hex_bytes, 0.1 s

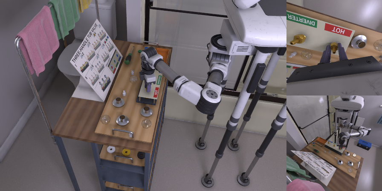R 39 1004 1025, 0 100 0, 29 0 -96, 23. Camera 1096, 1 72 69, 100 -2 0

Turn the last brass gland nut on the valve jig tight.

7FA8027FF80280B805B22
